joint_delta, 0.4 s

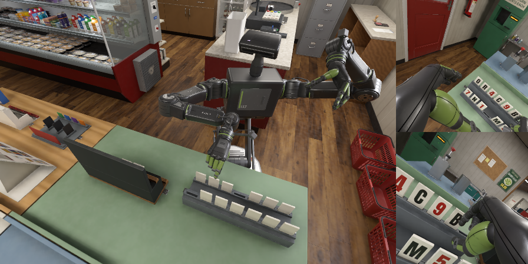R joints 104 48 -96 121 33 -95 94, 549 -226 139, 46 -20 -86, 79 -34 50, 12, tips 15 27 125, 15 67 125, 6 43 74, -10 41 66, -21 39 59. L joints 119 53 -50 120 89 -99 126, 377 145 399, 41 -73 -55, -83 -55 10, 96, tips 15 12 123, 21 -106 124, 4 -106 125, -13 -107 122, -28 -104 102. Torso joints 310. Base. Camera 959 -305 787, -70 0 -71, -1 100 0

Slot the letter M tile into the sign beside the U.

R462412499466476461542499t500500500i500499500m500500500r500500500l500500500 L500500501501501500501500 B500500500
